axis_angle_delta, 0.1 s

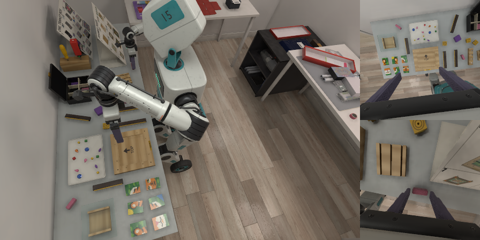R 234 -460 37, 0 0 -100, 5 -100 0, 66. L 379 275 425, 0 0 -100, 0 -100 0, 128. Base. Camera 320 694 1121, -23 -47 -85, -95 29 10

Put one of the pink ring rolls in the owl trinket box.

right position: 0.1 0.0 -0.7; rotation: -0.02 -0.98 -0.19 0.3
left position: 0.0 0.0 0.0
